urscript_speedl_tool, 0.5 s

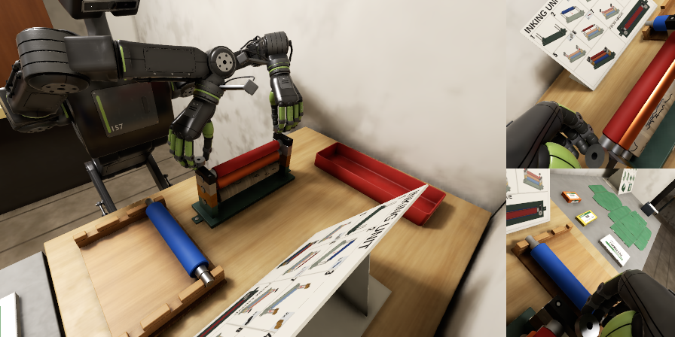R -118 337 480, 0 100 0, -56 0 -83, 26, tips 15 26 125, 21 67 126, 4 67 126, -12 67 122, -28 69 109. L 84 330 660, 0 100 1, -32 -1 95, 28, tips 15 -26 124, 21 -71 125, 4 -68 125, -12 -67 122, -28 -70 110. Base. Camera 1321, 2 60 80, 100 -3 0

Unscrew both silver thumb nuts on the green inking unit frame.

speedl(in_tool([-0.002, 0.002, -0.002, 0.00, -0.01, -1.20]), a=5) # right
rq_move(237) # right
set_thumb([0.004, 0.042, -0.015]) # right
set_index([-0.002, -0.023, -0.009]) # right
set_middle([0.000, -0.010, -0.004]) # right
set_ring([0.000, -0.010, 0.000]) # right
set_little([0.000, -0.010, 0.000]) # right
speedl(in_tool([0.003, -0.003, 0.001, 0.00, -0.01, -1.21]), a=5) # left
rq_move(241) # left
set_thumb([0.013, -0.096, -0.054]) # left
set_index([-0.002, 0.058, -0.022]) # left
set_middle([0.002, 0.029, -0.012]) # left
set_ring([0.000, 0.003, 0.000]) # left
set_little([0.000, 0.006, 0.000]) # left
set_base([0.000, 0.000, 0.000])
